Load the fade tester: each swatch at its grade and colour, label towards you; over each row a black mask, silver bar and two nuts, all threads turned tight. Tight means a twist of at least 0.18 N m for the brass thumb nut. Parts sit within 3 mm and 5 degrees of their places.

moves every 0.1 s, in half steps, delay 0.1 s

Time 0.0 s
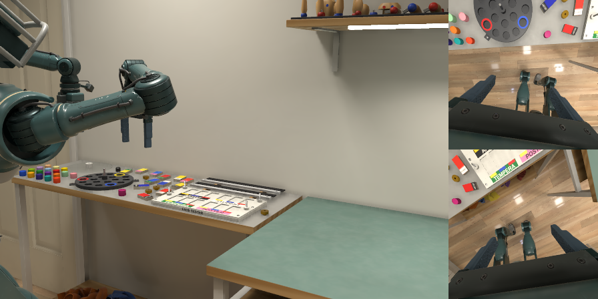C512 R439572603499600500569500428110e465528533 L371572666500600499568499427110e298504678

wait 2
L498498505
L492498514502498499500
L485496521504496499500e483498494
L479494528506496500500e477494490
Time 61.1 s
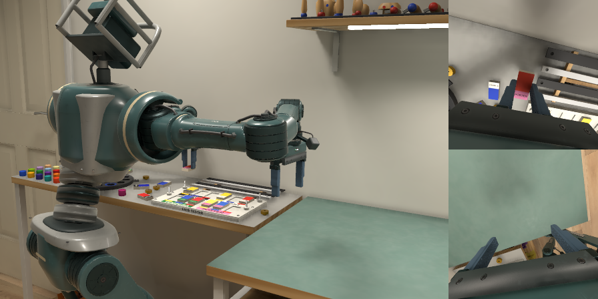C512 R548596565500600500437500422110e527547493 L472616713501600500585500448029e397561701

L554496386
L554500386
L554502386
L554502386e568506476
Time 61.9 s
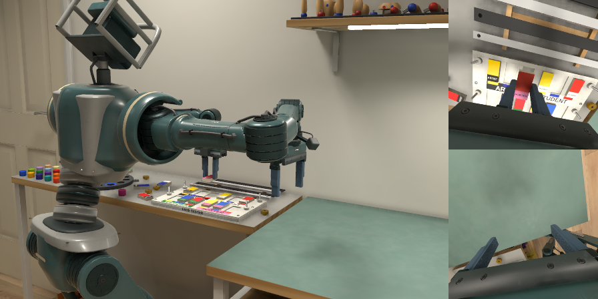C512 R548596565500600500437500422110e527547493 L494615665500600500585500448029e424563692

L554500386
L554500386
L551504390e571500429
L542526410e556508435
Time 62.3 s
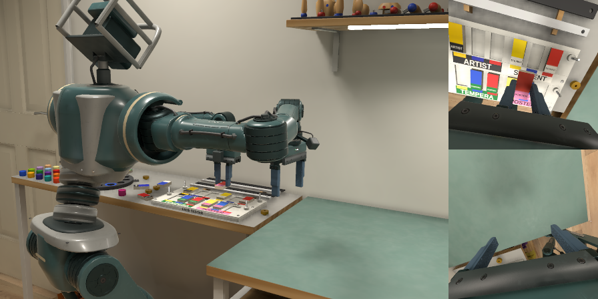C512 R548596565500600500437500422110e527547493 L506614640500600500585500448029e441565679

L529544437e535514452
L514550469e515522473
L505538491
L500522500
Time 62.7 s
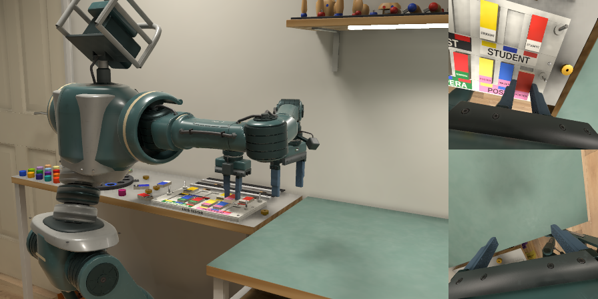C512 R548596565500600500437500422110e527547493 L512622626500600500585500448029e449567668

L500508500500500500500
hold
hold
L500508500
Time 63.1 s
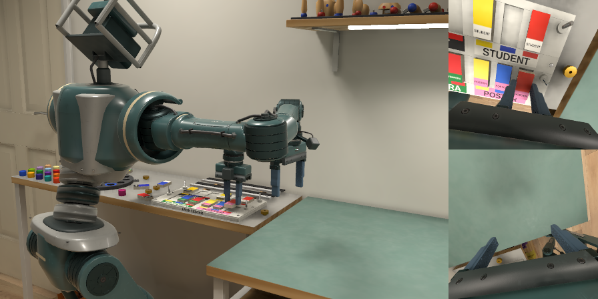C512 R548596565500600500437500422110e527547493 L512625626500600499585499448029e449569668

L500518500
L500522500
L500518500
hold
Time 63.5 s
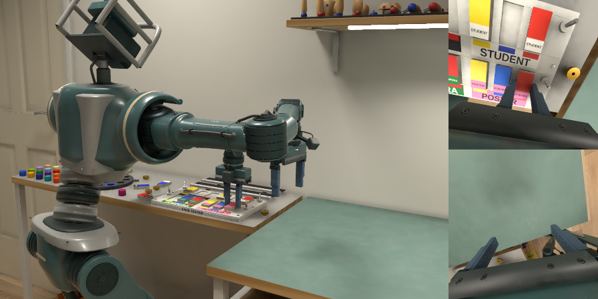C512 R548596565500600500437500422110e527547493 L512628626500600499585500448029e449570668

hold
hold
L500500500500498500510
L500500500500500500506
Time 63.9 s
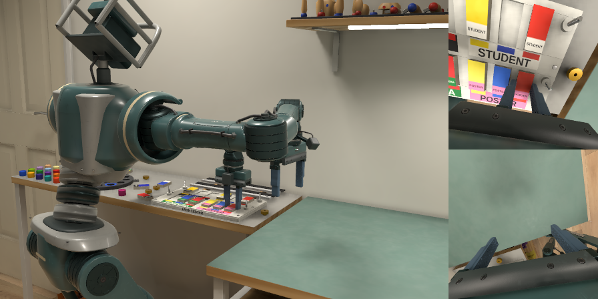C512 R548596565500600500437500422110e527547493 L512629626500600499585500448029e449571667

hold
hold
L500488500
L500464500
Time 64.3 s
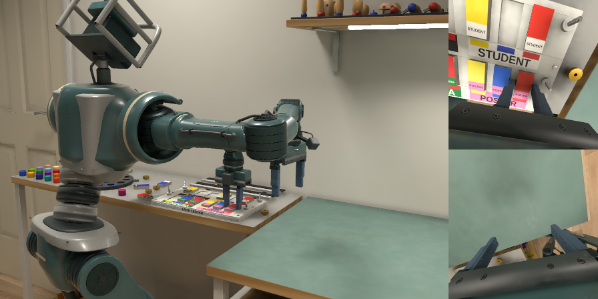C512 R548596565500600500437500422110e527547493 L512629625500600499585500448035e449571667

L487444511499502498500
L463438532500510500500
L438450554500518500505
L417476569500524500500e424486581
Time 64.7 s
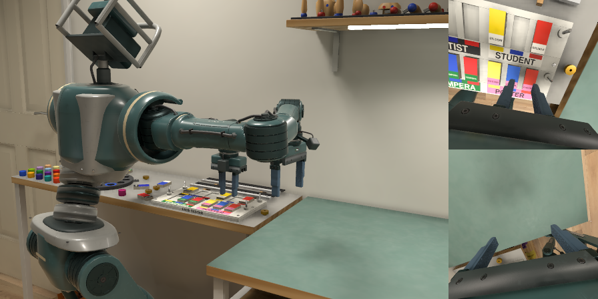C512 R548596565500600500437500422110e527547493 L507617630501600499582499443035e446567673

L405494580500528500500e406490584
L400500584501528502500
L400502584501528502500
L401502582501528502500
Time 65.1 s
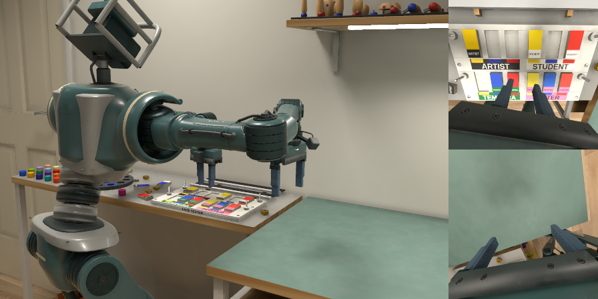C512 R548596565500600500437500422110e527547493 L487615647501600500570499428040e428565689

L401502582501530502500
L400502584499530503500
L400502584499528503500
L401502582501528502500e368480515
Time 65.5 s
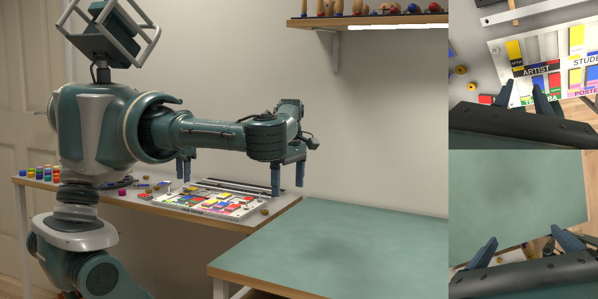C512 R548596565500600500437500422110e527547493 L466615665501600499553499415040e402564700

L399500582500528500500e370476502
L401500582500528500500e376474490
L401500582501528502500
L401500582501530502500
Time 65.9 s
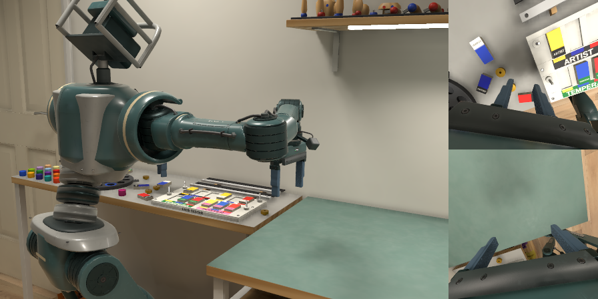C512 R548596565500600500437500422110e527547493 L445616683501600499534499406040e374559700

L408506577501528502500
L419518566500522500500
L445526545500516500500
L473532524
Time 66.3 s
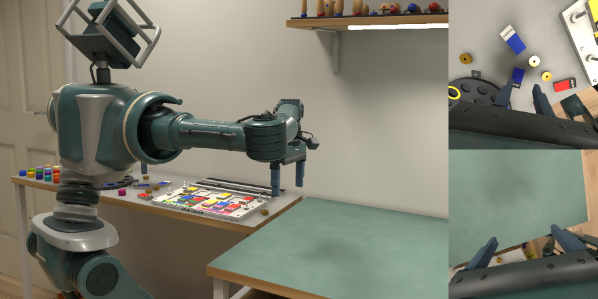C512 R548596565500600500437500422110e527547493 L427618698501600499517499401040e353555694

L494528507
hold
hold
L500500500
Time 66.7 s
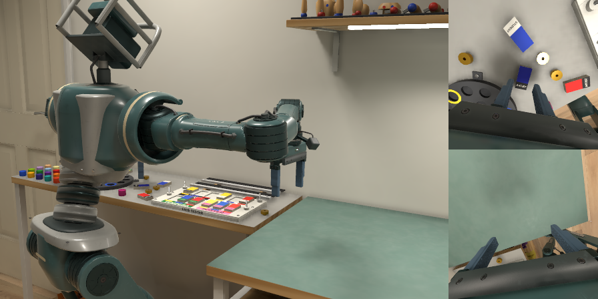C512 R548596565500600500437500422110e527547493 L425622700501600499515499401040e350555692

hold
L500510500
L497528499501502502500
L496540500
L498540501
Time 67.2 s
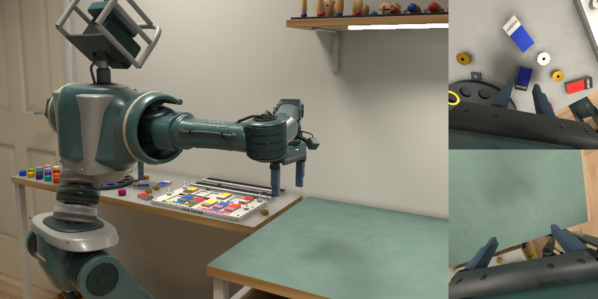C512 R548596565500600500437500422110e527547493 L425625699500600500514499401040e351556693

L500530500
L500518500
L500508500500500500483
hold
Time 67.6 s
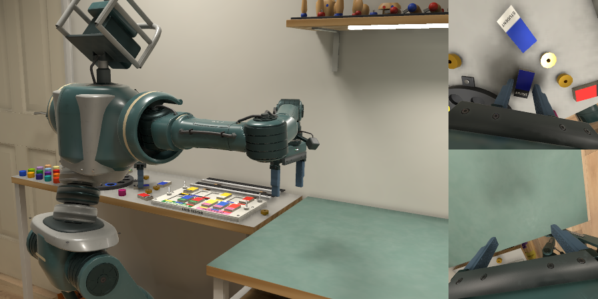C512 R548596565500600500437500422110e527547493 L425632699500600500514500401040e352557693

hold
hold
L500488500
L500464500500500500491
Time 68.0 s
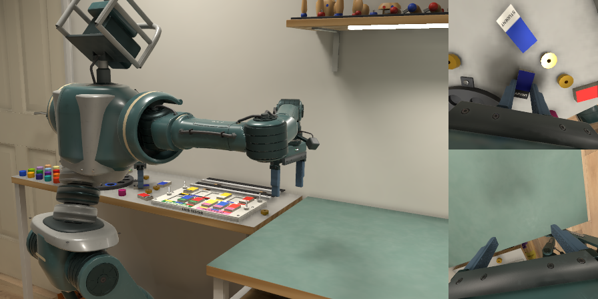C512 R548596565500600500437500422110e527547493 L425632699500600500514500401029e352558693

L510440494499496498500
L529422486500488500500
L556428474500476500500e546492523
L587454459500464500500
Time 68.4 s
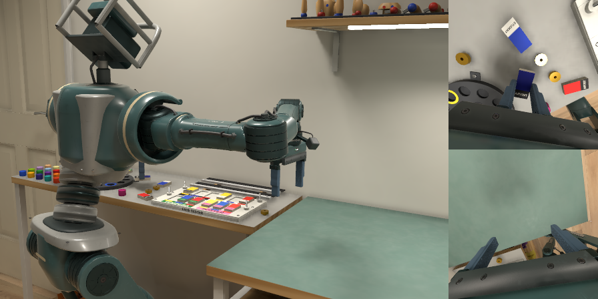C512 R548596565500600500437500422110e527547493 L427621698500600500518500402029e352556693

L607480450498456501500
L616494446498452501500
L616500446500452500500
L616500446501450497500
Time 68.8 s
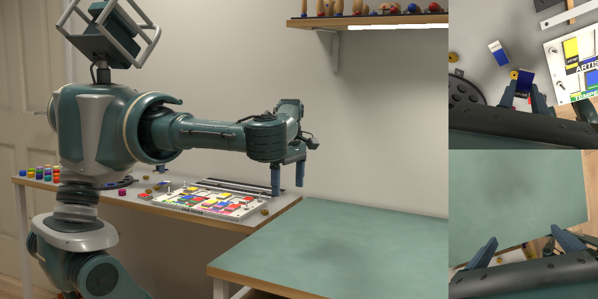C512 R548596565500600500437500422110e527547493 L448614688500600499546499411029e374558700

L616500446501450497500
L616500444499450498500e628506487
L601514452500456500500
L578536463500466500500
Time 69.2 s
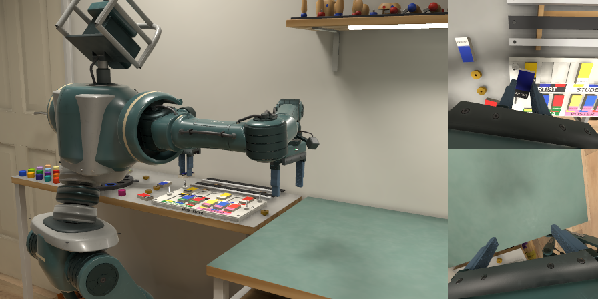C512 R548596565500600500437500422110e527547493 L473614676500600499575500434029e401561700

L549548477499478498500
L520546490
L504532499
hold
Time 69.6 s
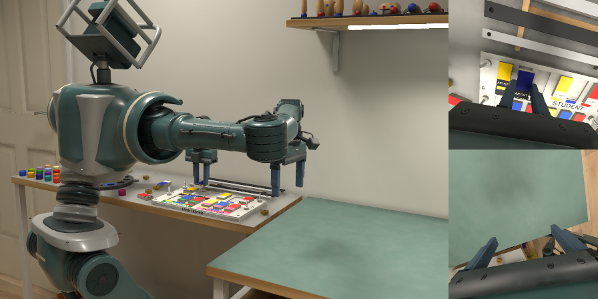C512 R548596565500600500437500422110e527547493 L485622671500600499585499448029e413566696

hold
hold
L499500503
L498502501
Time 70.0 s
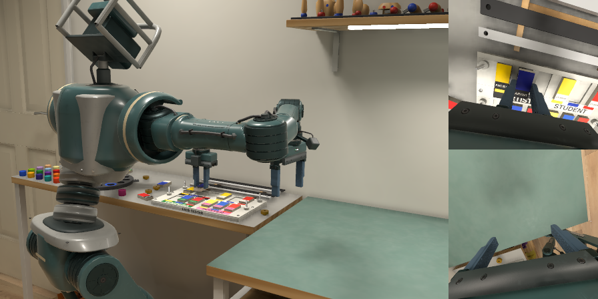C512 R548596565500600500437500422110e527547493 L485624671501600499585499448029e413567696

L497512499502500499500
L497522497
L497524499
L500518500
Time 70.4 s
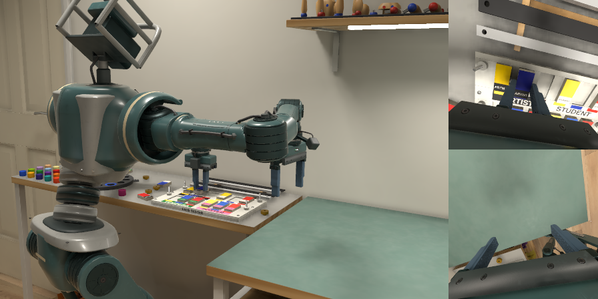C512 R548596565500600500437500422110e527547493 L484627670501600500585499448029e412568696

L500510500
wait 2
L500502500
L500504500501500502510
L500504500501500502506
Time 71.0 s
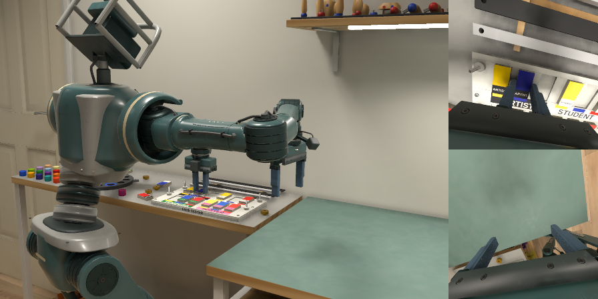C512 R548596565500600500437500422110e527547493 L484629670501600500585499448029e412569696

hold
hold
L500496500
L500476500
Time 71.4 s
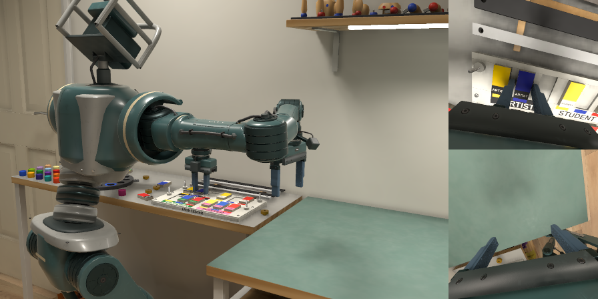C512 R548596565500600500437500422110e527547493 L484629670500600500585500448035e413569695

L497454503
L482438520
L462438541500498500505
L437458565499496498500e428468524
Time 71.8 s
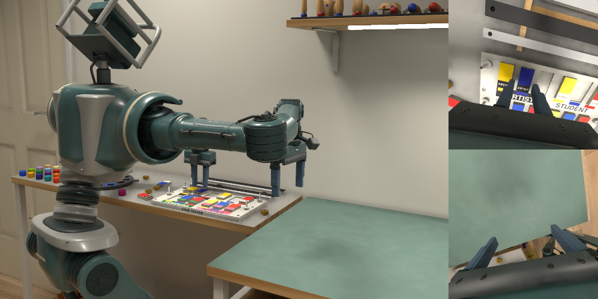C512 R548596565500600500437500422110e527547493 L483621672500600500585500448035e411566697

L422484580500496500500
L414496587500496500500
L414500587498496501500
L414500587498496501500
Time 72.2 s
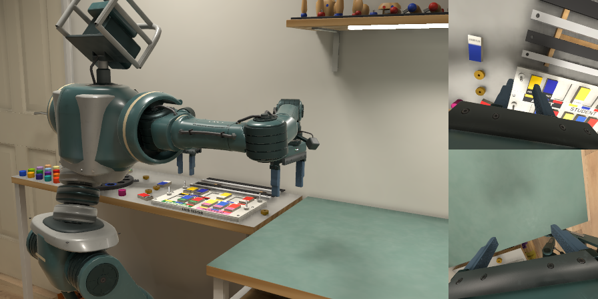C512 R548596565500600500437500422110e527547493 L467616688501600500587499450040e392561701

L416502587501496502500
L427512576501496502500
L442524559
L466532535
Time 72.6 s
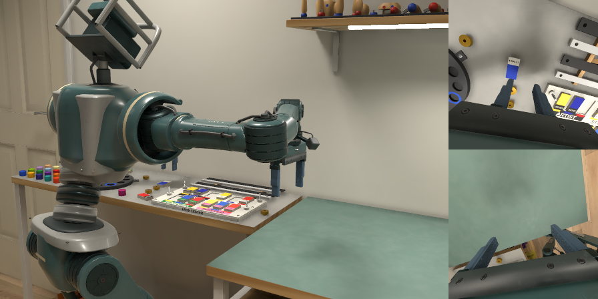C512 R548596565500600500437500422110e527547493 L450617706500600500588499453040e375560700

L488530513
L499520503
Le503494501
hold
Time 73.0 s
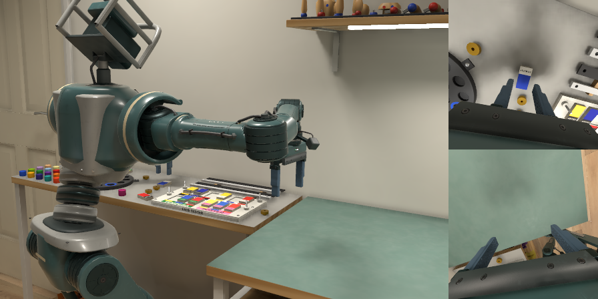C512 R548596565500600500437500422110e527547493 L446622711500600500588500453040e371561700

hold
L501520497
L503538497499498498500
L502542499
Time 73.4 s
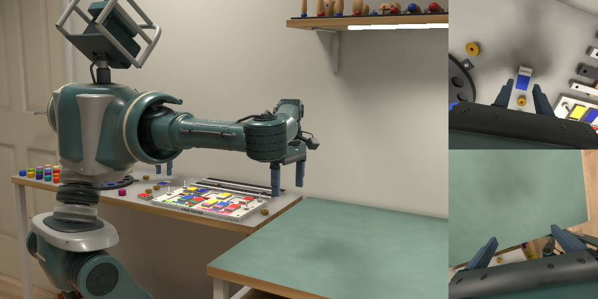C512 R548596565500600500437500422110e527547493 L446624711500600500588500453040e372560700

L500534500502500499500
L500524500
L502514499500500500483
hold
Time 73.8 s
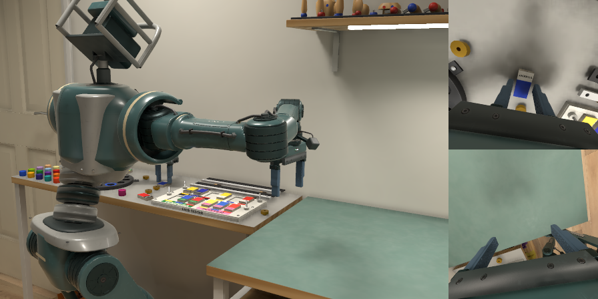C512 R548596565500600500437500422110e527547493 L446631710501600500588499453040e372563699

L500500500
hold
L500496500
L500478500
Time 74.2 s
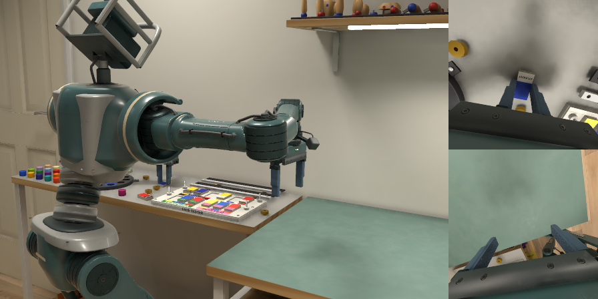C512 R548596565500600500437500422110e527547493 L446632710501600500589499453029e372563699

L503454497500504500492
L515432488500518500500
L529422476500538500500
L547438460500560500500
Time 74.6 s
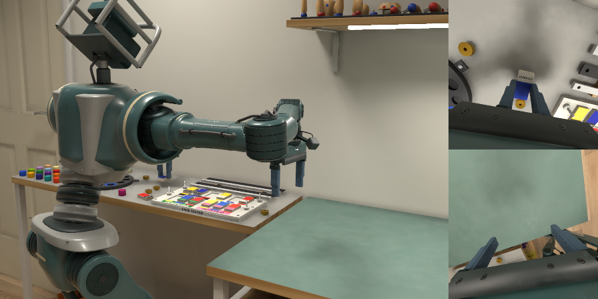C512 R548596565500600500437500422110e527547493 L448623709501600500586499449029e372561700

L558466451500576500500e555492509
L564488449501584502500e565498507
L566496449500584500500e566498504
L565500447500584500500
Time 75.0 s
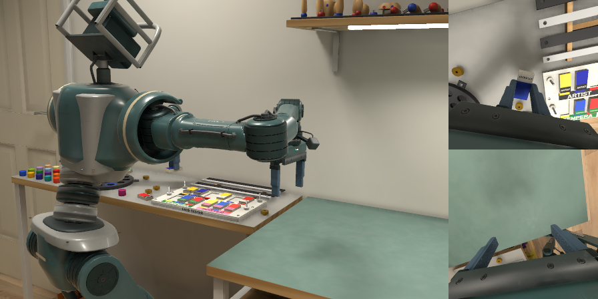C512 R548596565500600500437500422110e527547493 L459614700501600500549500413029e383559701

L563500447500584500500
L563500447500584500500
L563500447500584500500
L565500447500586500500
